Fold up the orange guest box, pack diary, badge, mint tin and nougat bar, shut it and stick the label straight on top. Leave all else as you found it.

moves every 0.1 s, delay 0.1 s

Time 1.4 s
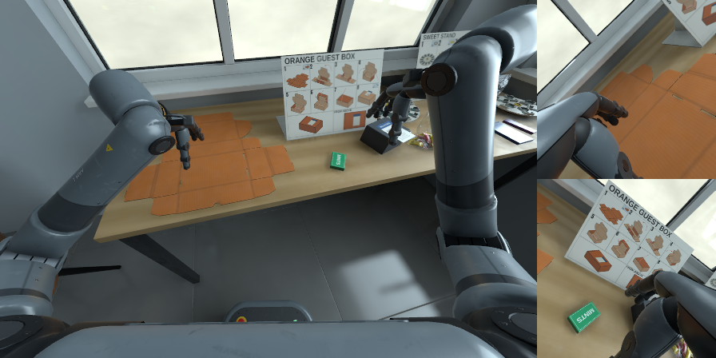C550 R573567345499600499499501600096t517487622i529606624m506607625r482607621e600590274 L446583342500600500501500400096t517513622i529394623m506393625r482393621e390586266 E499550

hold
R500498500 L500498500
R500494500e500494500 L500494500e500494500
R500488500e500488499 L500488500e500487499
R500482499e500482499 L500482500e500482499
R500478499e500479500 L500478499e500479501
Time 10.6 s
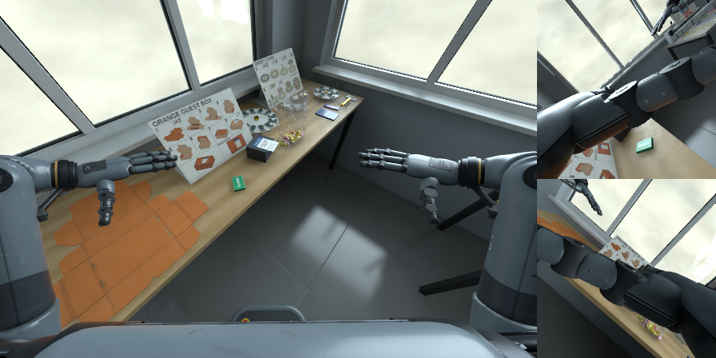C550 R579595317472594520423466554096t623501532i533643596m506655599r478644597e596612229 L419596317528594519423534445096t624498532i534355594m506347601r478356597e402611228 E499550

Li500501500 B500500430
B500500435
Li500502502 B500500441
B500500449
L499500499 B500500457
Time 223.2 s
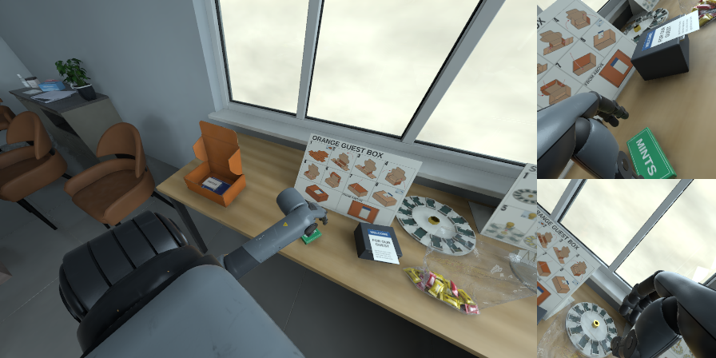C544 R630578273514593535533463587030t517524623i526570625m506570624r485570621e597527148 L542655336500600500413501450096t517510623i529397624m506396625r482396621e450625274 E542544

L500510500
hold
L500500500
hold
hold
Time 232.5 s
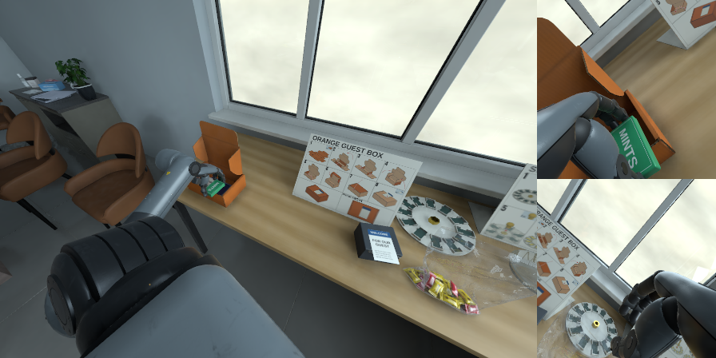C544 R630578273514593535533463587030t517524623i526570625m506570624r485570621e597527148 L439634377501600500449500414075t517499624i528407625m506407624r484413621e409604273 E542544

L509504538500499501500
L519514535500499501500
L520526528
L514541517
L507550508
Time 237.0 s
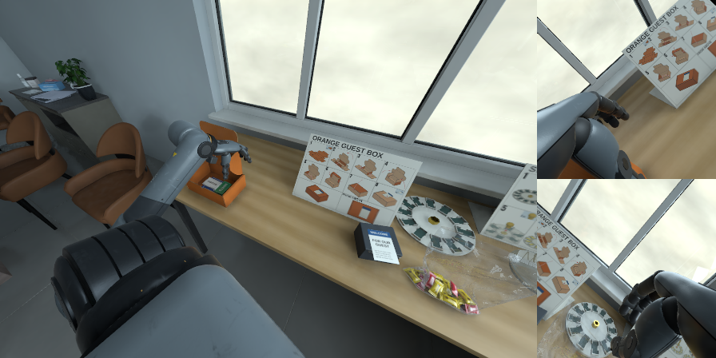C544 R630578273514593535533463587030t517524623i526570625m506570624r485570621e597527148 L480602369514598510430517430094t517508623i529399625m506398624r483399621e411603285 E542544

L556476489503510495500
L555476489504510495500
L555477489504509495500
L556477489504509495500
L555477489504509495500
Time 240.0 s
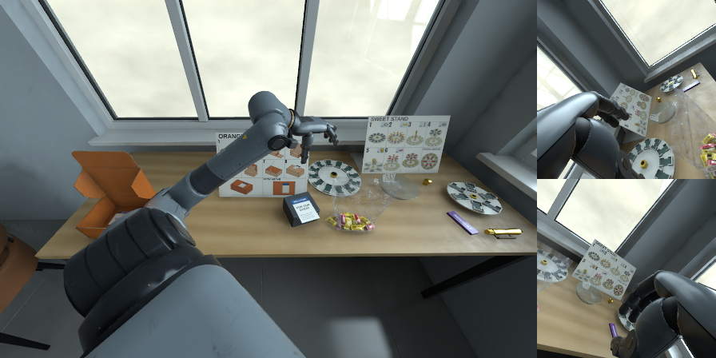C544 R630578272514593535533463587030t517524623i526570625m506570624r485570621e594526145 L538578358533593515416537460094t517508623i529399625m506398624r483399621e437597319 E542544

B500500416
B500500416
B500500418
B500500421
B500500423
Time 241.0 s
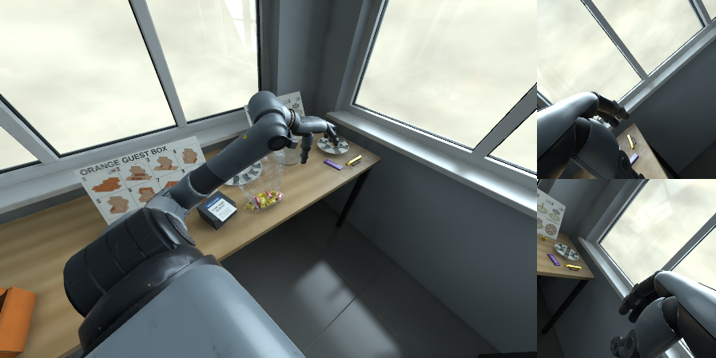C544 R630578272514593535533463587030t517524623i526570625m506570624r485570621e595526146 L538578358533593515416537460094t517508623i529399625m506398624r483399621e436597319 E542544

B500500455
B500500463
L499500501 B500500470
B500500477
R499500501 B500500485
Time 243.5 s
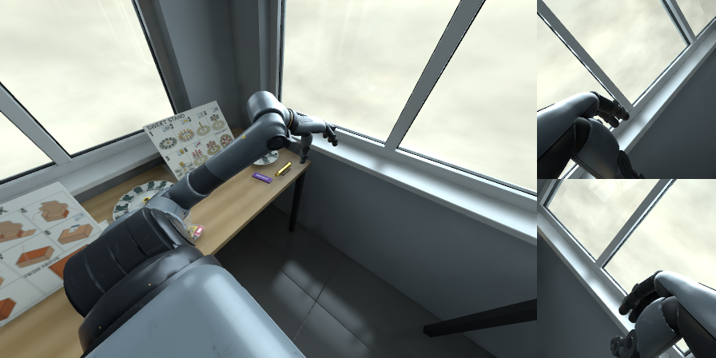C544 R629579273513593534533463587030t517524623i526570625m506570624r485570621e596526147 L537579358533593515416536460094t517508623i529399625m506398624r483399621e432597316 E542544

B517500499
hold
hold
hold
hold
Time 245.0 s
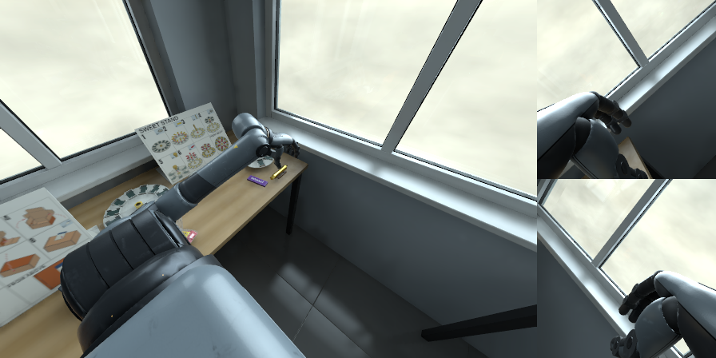C544 R630578273514593535533463587030t517524623i526570625m506570624r485570621e597527148 L514608382518598511426521436057t517488624i527415625m506414624r484417621e424600307 E542544

L467539533496490505500t500499500i500501500m500501500
L467540533496490505500t500492500i500503500m500501500
L468539532496489505500t500499500i500501500
L469539532496489506500t500494500i500504500m500503500
L469538532496490505500t500504500i500500499m500501500
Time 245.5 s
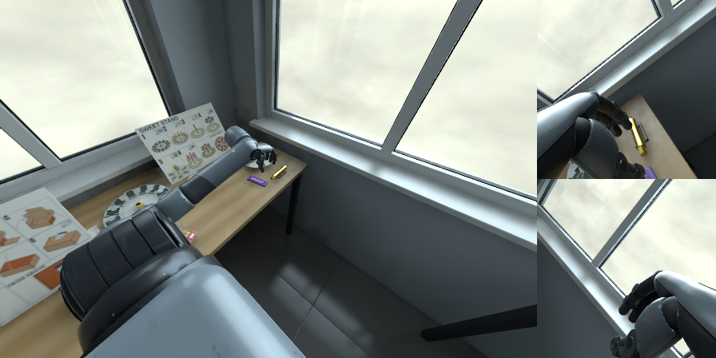C544 R630578273514593535533463587030t517524623i526570625m506570624r485570621e597527148 L496629400507600505439508421050t517485624i527419625m506417624r484417621e425601308 E542544

L473532527497492504500t500504500i500499500
L480526521498493504500i500498500
L485525518499494503500
L490526515499496502500
L496530512
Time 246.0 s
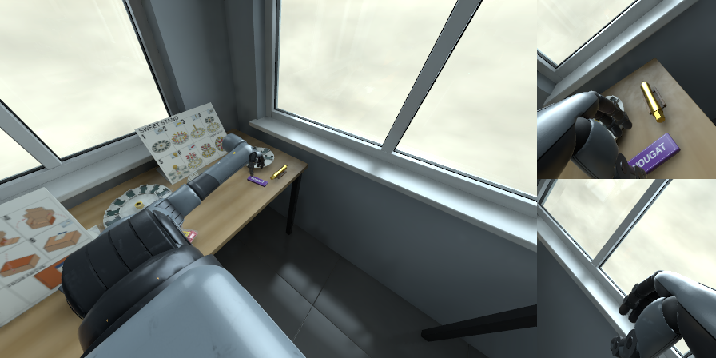C544 R630578273514593535533463587030t517524623i526570625m506570624r485570621e597527148 L485645412501600500449501414054t517488624i527418625m506418624r484417621e430601312 E542544

L501531510501499501500
L503526507
L503519504
L501510502
L500503500500500500500
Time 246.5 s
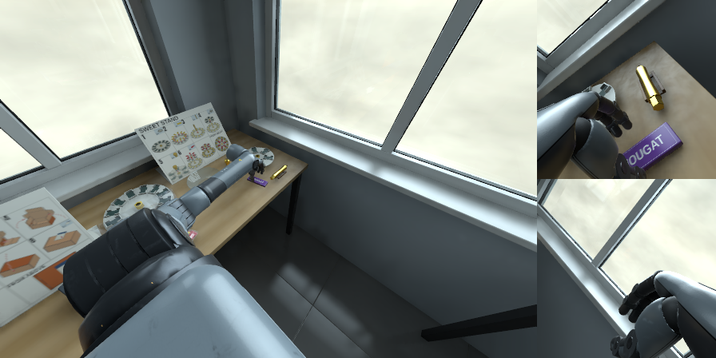C544 R630578273514593535533463587030t517524623i526570625m506570624r485570621e597527148 L485658415500600500450500413054t517488624i527418625m506418624r484417621e436603313 E542544

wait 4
L501499500
hold
L501500500
hold
hold
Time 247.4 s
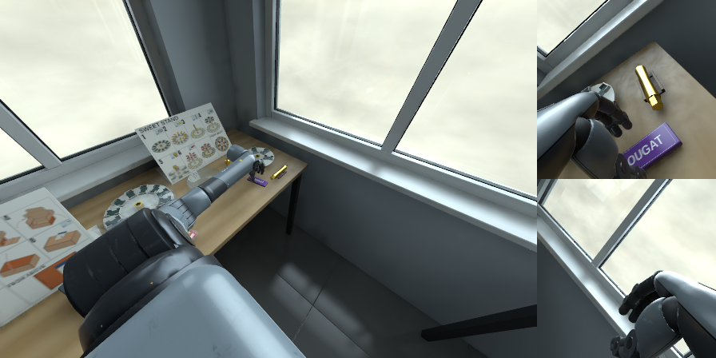C544 R630578273514593535533463587030t517524623i526570625m506570624r485570621e597527148 L486658415500600500450500414054t517488624i527418625m506418624r484417621e436603313 E542544

hold
L503502497500498500500
L505505495500496500500
L504509496
L501509499
L500506501
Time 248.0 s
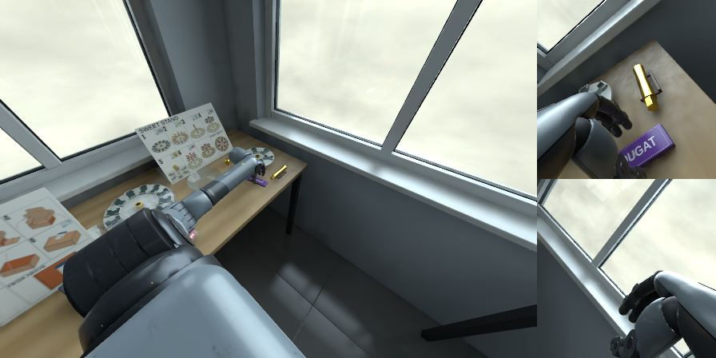C544 R630578273514593535533463587030t517524623i526570625m506570624r485570621e597527148 L487661414500600500453500412054t517488624i527418625m506418624r484417621e437605312 E542544

hold
hold
hold
L499501499
L499503499
L500504500
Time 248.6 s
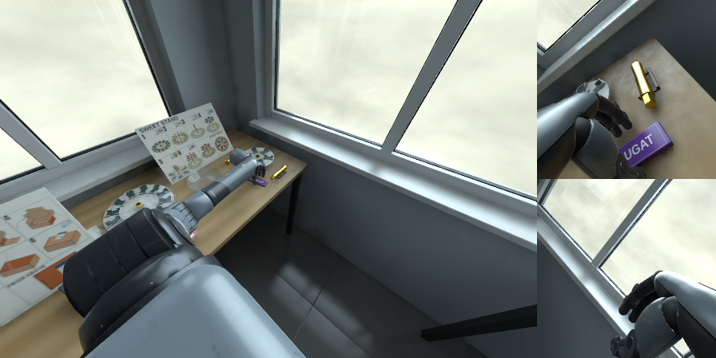C544 R630578273514593535533463587030t517524623i526570625m506570624r485570621e597527148 L487662414500600500453500412054t517488624i527418625m506418624r484417621e438605312 E542544

L500504500
L500500500
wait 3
L500500500
hold
Lt500499500i500501500
Lt500495500i500505500m500505500r500505500
L500502500
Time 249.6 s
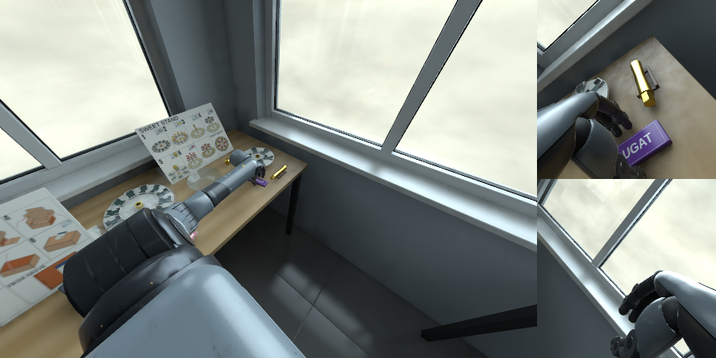C544 R630578273514593535533463587030t517524623i526570625m506570624r485570621e597527148 L487662414500600500453500412053t517488624i527419625m506419624r484418621e438605312 E542544

L500503500t500495500i500505500m500505500r500505500
Lt500495500i500505500m500505500r500505500
L500504500i500505500m500505500r500505500
Li499505500m500505500r500505500
Lt500495500i499506500m500505500r500505500
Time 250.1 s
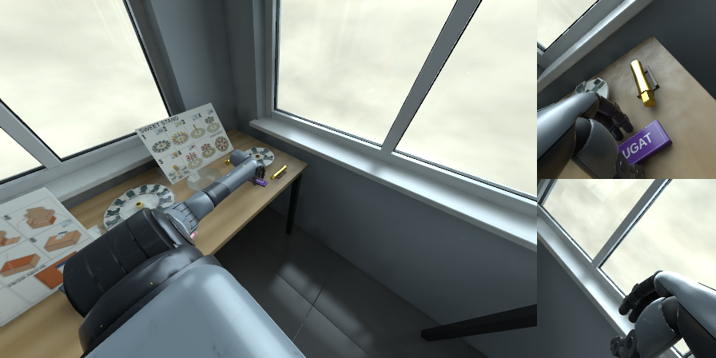C544 R630578273514593535533463587030t517524623i526570625m506570624r485570621e597527148 L487662414500600501453501412043t516485624i526425625m506426624r485426621e438605312 E542544

Li499506500m500505500r500505500
Lt501494500i499506500m500505500r500505500
Lt501494500i499506500m500505500r500505500
Lt501493499i499507499m500505500r500505500
Lt500498500i499507500m500499500r500505500
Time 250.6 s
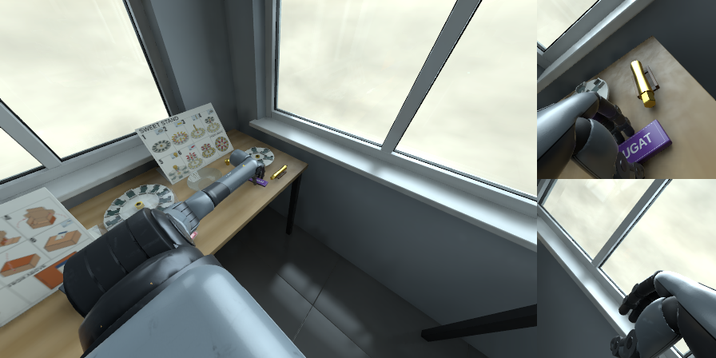C544 R630578273514593535533463587030t517524623i526570625m506570624r485570621e597527148 L487662414500600501453501412034t516483624i525433625m506433625r486433621e438605312 E542544

Lt500497500i500502500m500501500r500501500
Lt501491499i500503499m500502499r500501500
L499504499t501486498i500504498m500504499r500502499
Lt501483497i500506498
hold
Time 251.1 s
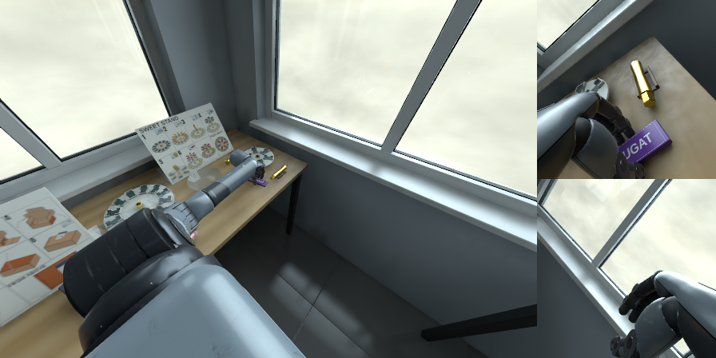C544 R630578273514593535533463587030t517524623i526570625m506570624r485570621e597527148 L487662414500600500453500412032t517482624i525434625m506434625r486435621e438605312 E542544

Li499508498m500504499
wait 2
L500498500
L500494500
L500486501
L500477500
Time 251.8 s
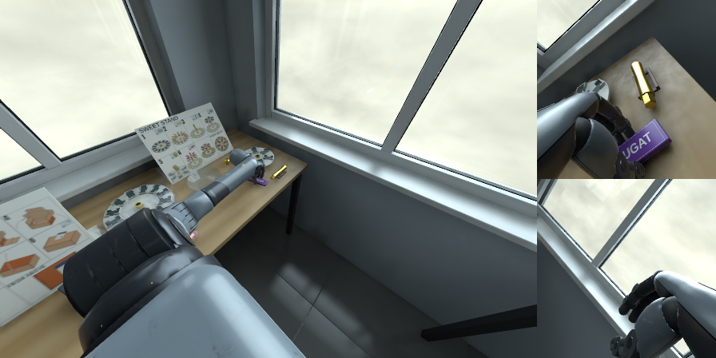C544 R630578273514593535533463587030t517524623i526570625m506570624r485570621e597527148 L487658414500600500453500412031t517482624i525434625m506434625r486435621e437605312 E542544

L500465500
L502458497
L513456486502505498500
L525458473503509496500
L530458466504511495500
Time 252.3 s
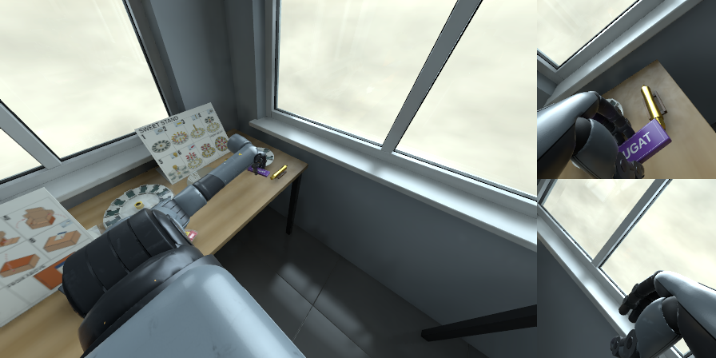C544 R630578273514593535533463587030t517524623i526570625m506570624r485570621e597527148 L494636406504600504446506416031t517482624i525434625m506434625r486435621e431602310 E542544

L531459465504511495500
L531459466504511495500
L531459466504511495500
L530460466504511494500
L531459465504512494500
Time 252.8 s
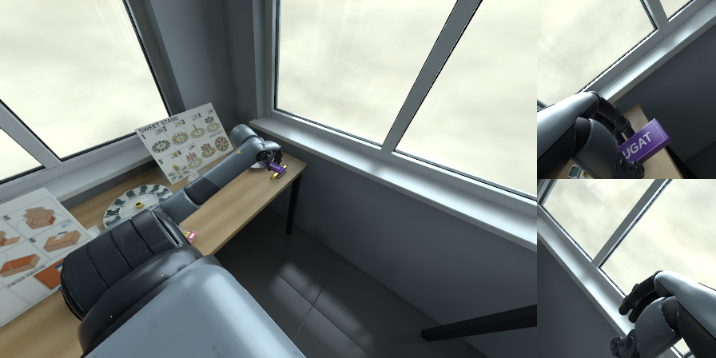C544 R630578273514593535533463587030t517524623i526570625m506570624r485570621e597527148 L509616389514598511432517429031t517482624i525434625m506434625r486435621e426602307 E542544

L531458466504512495500
L531458466504511495500
L531458466504511495500
L531459466504512495500
L531459467504512494500
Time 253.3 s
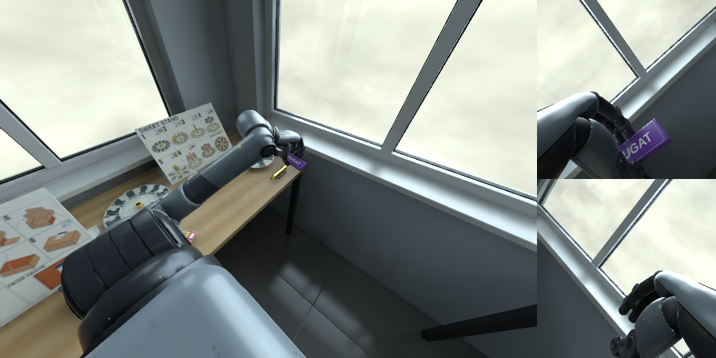C544 R630578273514593535533463587030t517524623i526570625m506570624r485570621e597527148 L526593370525596515421529447031t517482624i525434625m506434625r486435621e428600311 E542544

L529461467504511495500
L524468473503509496500
L517477481503506497500
L509488491501503498500
hold
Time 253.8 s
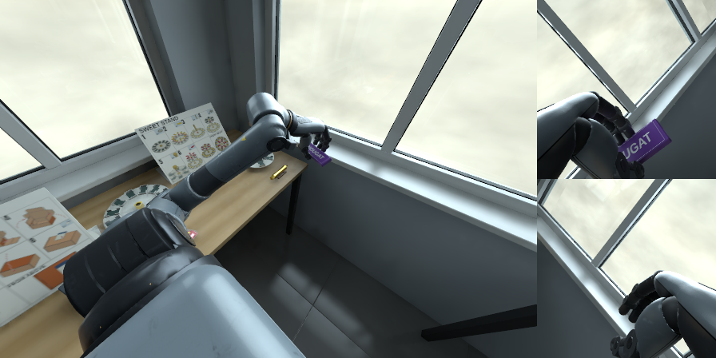C544 R630578273514593535533463587030t517524623i526570625m506570624r485570621e597527148 L538578358533593516416537460031t517482624i525434625m506434625r486435621e434598317 E542544

L500500500
hold
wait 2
B500500498
B500500493
B500500490
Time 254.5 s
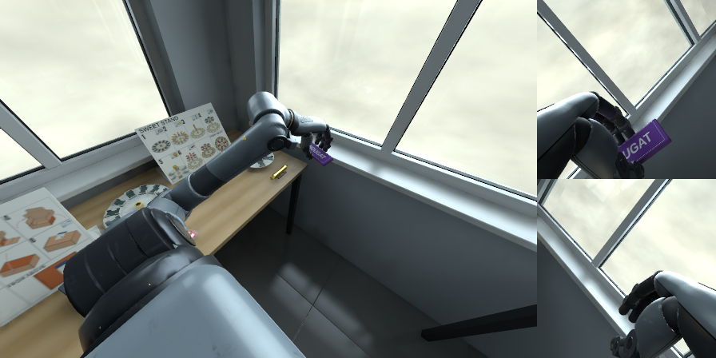C544 R630578273514593535533463587030t517524623i526570625m506570624r485570621e597527148 L538578358534593516416537460031t517482624i525434625m506434625r486435621e434598317 E542544

hold
hold
hold
hold
B500500500
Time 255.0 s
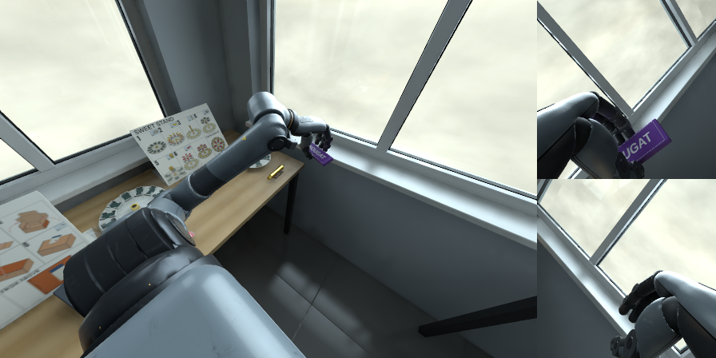C544 R630578273514593535533463587030t517524623i526570625m506570624r485570621e597527148 L538578358534593516416537460031t517482624i525434625m506434625r486435621e434598317 E542544

B497500500
B491500500
B485500500
B480500500
B475500500
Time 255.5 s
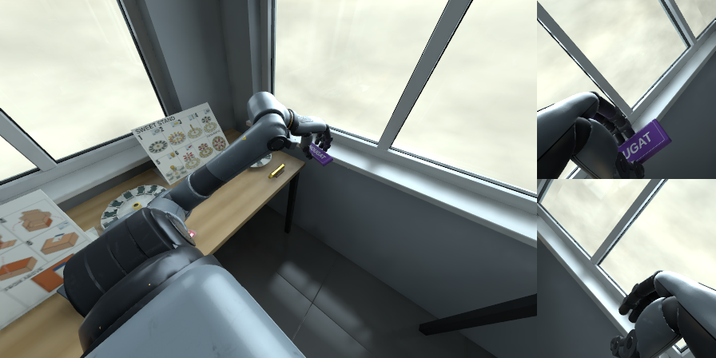C544 R630578273514593535533463587030t517524623i526570625m506570624r485570621e595527147 L538579358534593516416537460031t517482624i525434625m506434625r486435621e433598316 E542544

B469500501
B464500501
B460500501
Lt500485497i500507498m500505498 B454500500
B450500500
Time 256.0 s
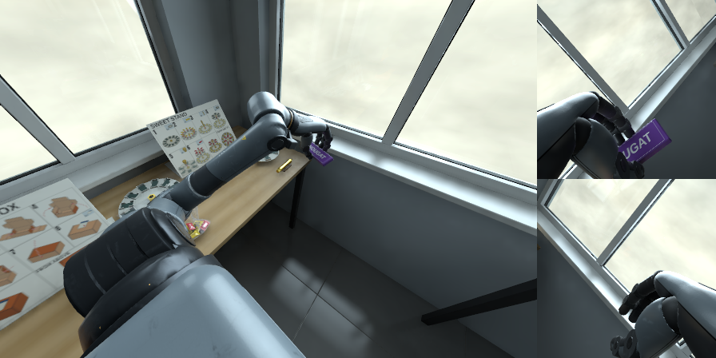C544 R630578273514593535533463587030t517524623i526570625m506570624r485570621e595527146 L538579358534593516416537460031t517482624i525434625m506434625r486435621e432598314 E542544

B446500500
B443500500
B439500500
B436500500
B433500501
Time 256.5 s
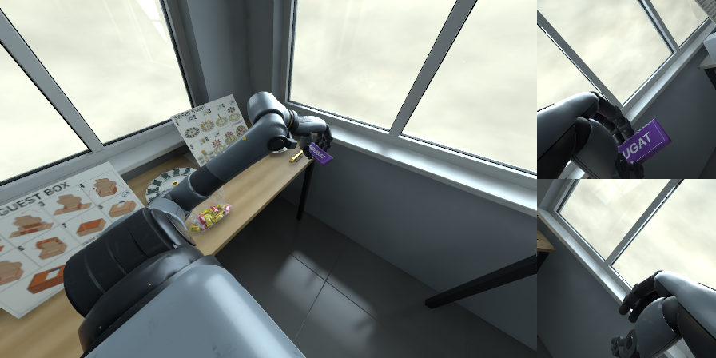C544 R630578273514593535533463587030t517524623i526570625m506570624r485570621e596527148 L538579358534593516416537460031t516482624i525434625m506434625r486435621e434598316 E542544

B431500501
B429500501
B428500500
B427500500
B427500500
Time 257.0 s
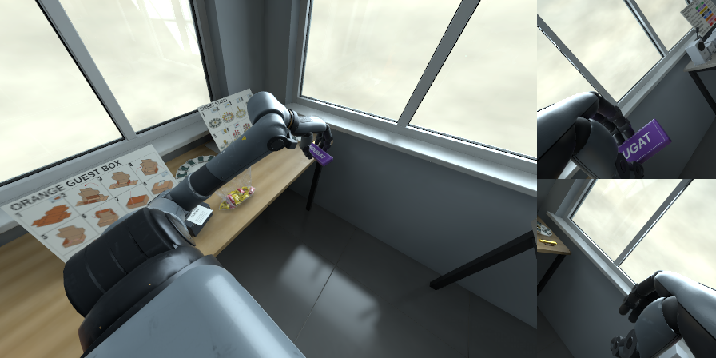C544 R630578273514593535533463587030t517524623i526570625m506570624r485570621e594527145 L538578358534593516416537460031t516482624i525434625m506434625r486435621e431598314 E542544

B426500500
B426500500
B428500501
B430500501
B432500500
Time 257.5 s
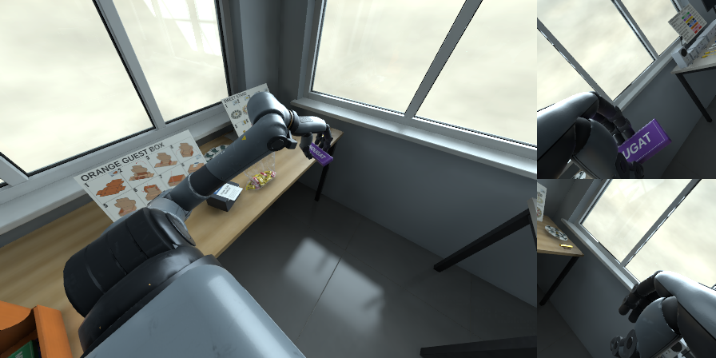C544 R630578273514593535533462587030t517524623i526570625m506570624r485570621e597527148 L538578358534593516416538460031t516482624i525434625m506434625r486435621e434598317 E542544

B434500500
B435500500
B439500500
B442500500
B446500501
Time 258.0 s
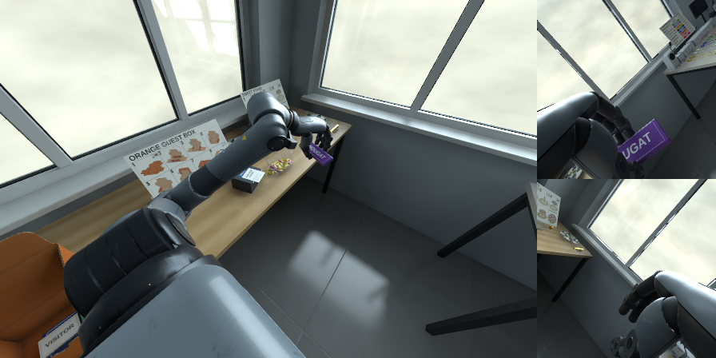C544 R630578273514593535533462587030t517524623i526570625m506570624r485570621e597527148 L538578358534593516416538460031t516482624i525434625m506434625r486435621e434598317 E542544

B450500501
B454500500
B459500500
B464500500
B469500500
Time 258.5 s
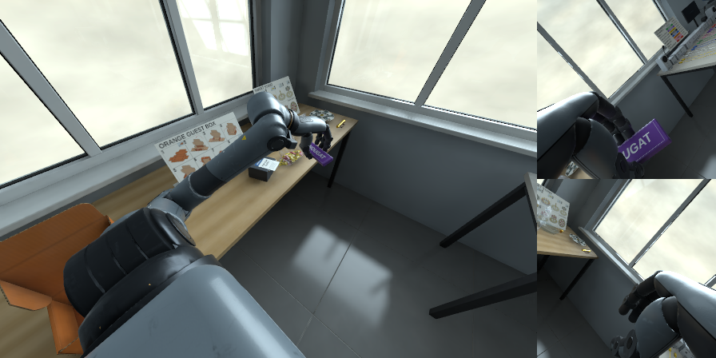C544 R630578273514593535533462587030t517524623i526570625m506570624r485570621e597527149 L538578358534593516416538460031t516482624i525434625m506434625r486435621e434598317 E542544

B474500500
B479500500
B485500500
Lt502485498 B491500500
hold
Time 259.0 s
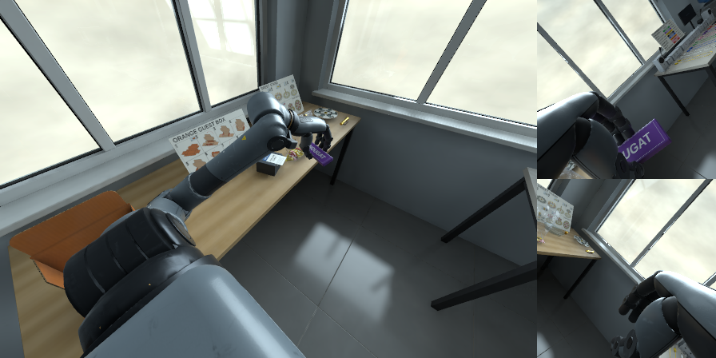C544 R630578273514593535533462587030t517524623i526570625m506570624r485570621e597527149 L538578358534593516416538460031t516482624i525434625m506434625r486435621e434598317 E542544

hold
hold
hold
hold
hold
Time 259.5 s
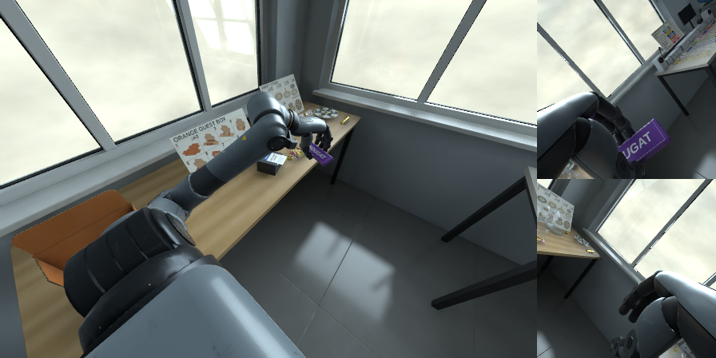C544 R630578273514593535533463587030t517524623i526570625m506570624r485570621e597527148 L538578358534593516416537460031t517482624i525434625m506434625r486435621e434598317 E542544

B500500503
B500500510
B500500518
B500500525
B500500531
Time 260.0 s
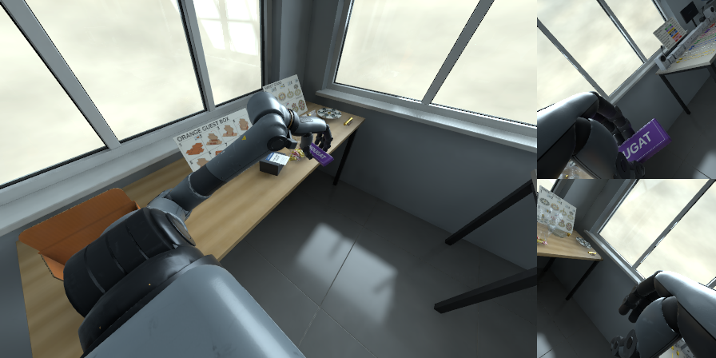C544 R630578273514593535533463587030t517524623i526570625m506570624r485570621e597527149 L538578358534593516416537460031t517482624i525434625m506434625r486435621e433598316 E542544

R499500501 L498500500 B500500537
B500500543
Lt500485498m500505498 B500500549
B500500554
R499499501 B500500559
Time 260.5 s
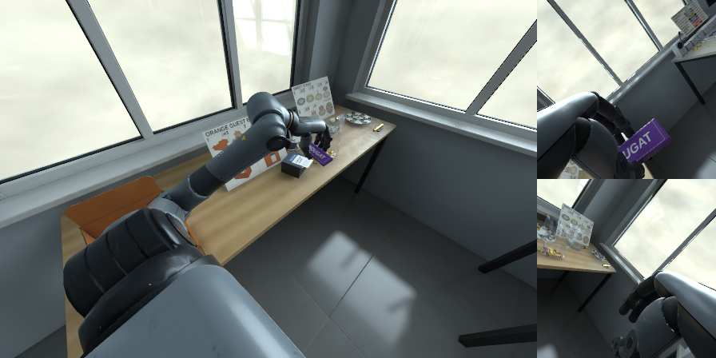C544 R630578273514593535533463587030t517524623i526570625m506570624r485570621e597527148 L537578358534593516416537460031t517482624i525434625m506434625r486435621e434598317 E542544

L499500501 B500500563
B500500568
B500500572
R499500500 L499499500 B500500576
B500500578
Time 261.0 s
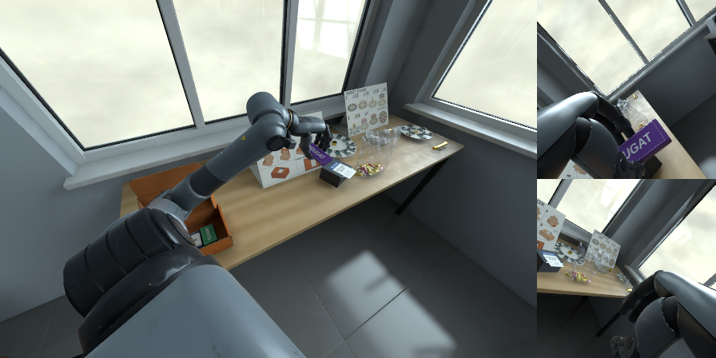C544 R629578273514593535533463587030t517524623i526570625m506570624r485570621e597527148 L537578358534593516416537460031t517482624i525434625m506434625r486435621e434598317 E542544

B500500581
B500500582
B500500584
B500500585
B500500585
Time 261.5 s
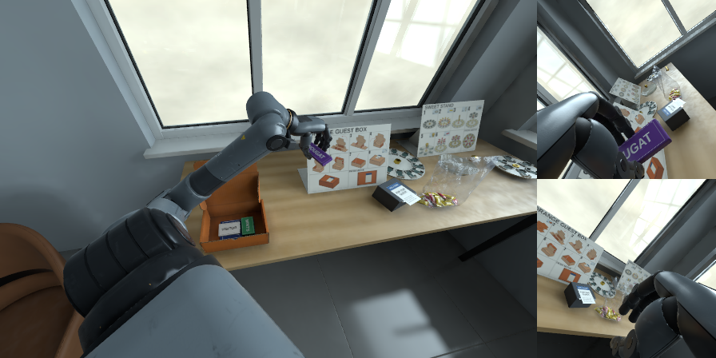C544 R629578273514593535533463587030t517524623i526570625m506570624r485570621e597527148 L537578358534593516416537460031t517482624i525434625m506434625r486435621e434598317 E542544

B500500585
B500500583
B500500581
B500500580
B500500577
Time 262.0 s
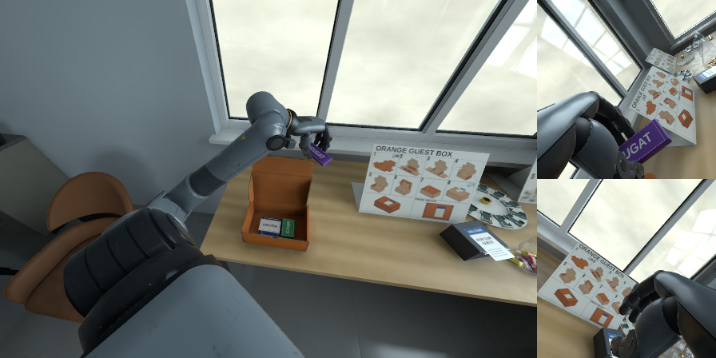C544 R629578273514593535533463587030t517524623i526570625m506570624r485570621e599527152 L537578358534593516416537460031t517482624i525434625m506434625r486435621e430598315 E542544

B500500573
B500500570
B500500565
B500500560
B500500555
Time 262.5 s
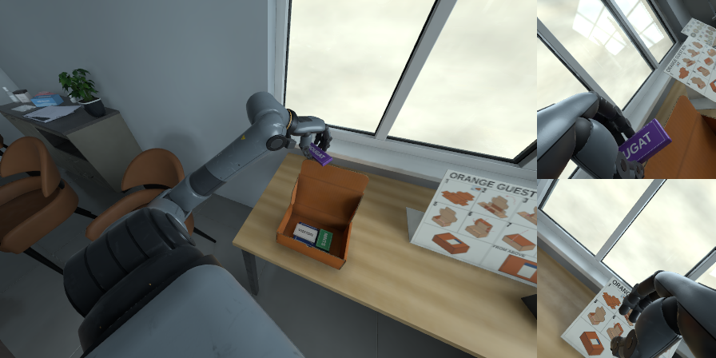C544 R629578273514593535533463587030t517524623i526570625m506570624r485570621e597527148 L537578358534593516416537460031t516482624i525434625m506434624r486435621e434598316 E542544

B500500550
L501500499 B500500544
B500500538
R501500499 B500500531
B500500525
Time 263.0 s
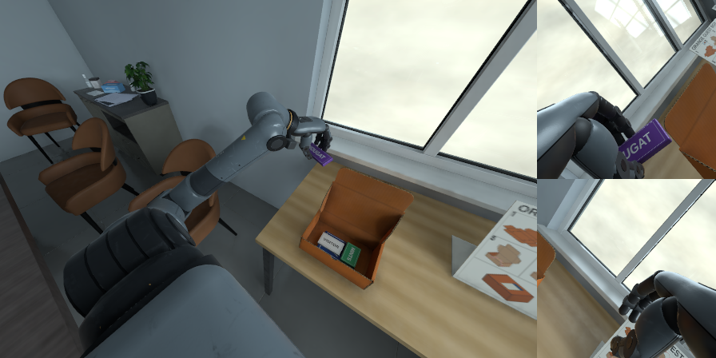C544 R629578273514593535533463587030t517524623i526570625m506570624r485570621e598527149 L538579358534593516416538460031t516482624i525434625m506434624r486435621e433598316 E542544

B500500519
R500500499 B500500512
R500500498 L501500499
hold
hold
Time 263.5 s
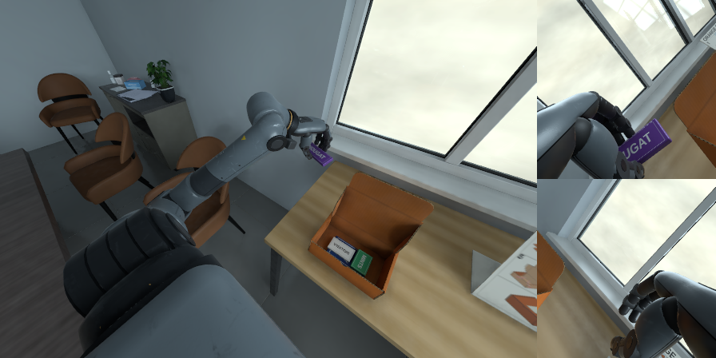C544 R630578273514593535533463587030t517524623i526570625m506570624r485570621e597526148 L538579358534593516416537460031t517482624i525434625m506434624r486435621e434598317 E542544

hold
hold
hold
E493501
E472507
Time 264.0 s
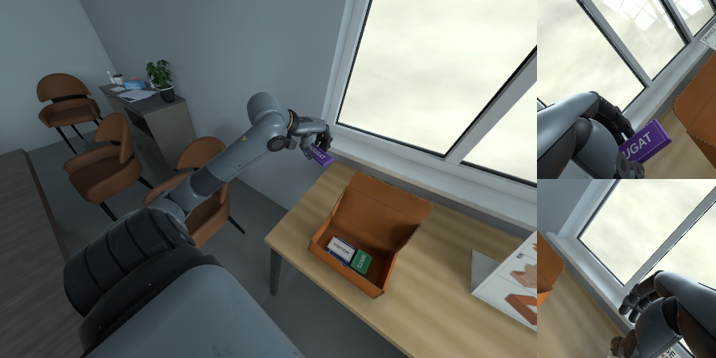C544 R629578275513593535532463587030t517524623i526570625m506570624r485570621e598526150 L536578358534593516417537459031t517482624i525434625m506434624r486435621e432598316 E541544

E439516
Lt500485497i500506499 E407525
E387530
E384531
E398527
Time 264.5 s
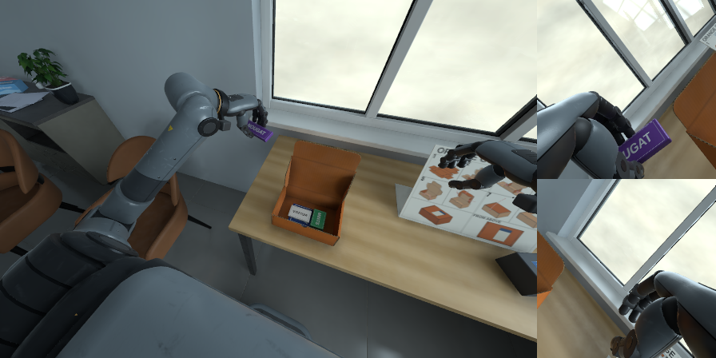C551 R593575328497593537490463592030t517524623i526570625m506570624r485570621e621523202 L473575362523593529444537426031t516482624i525434625m506434625r486435621e399595278 E515551

E430518
hold
hold
hold
hold
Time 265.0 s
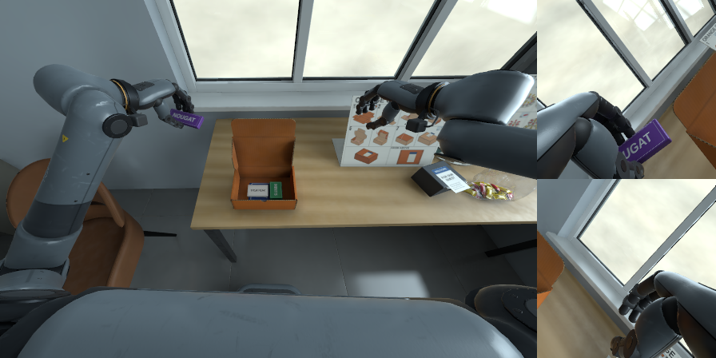C555 R566574349488593535468463587030t517524623i526570625m506570624r485570621e623522233 L441574353515593534463537415031t516482624i525434625m506434625r486435621e389593254 E501555

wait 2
L500501499
L502510494498498500500
L504520488496496501500
L505533482494493502500
L506542477492491502500
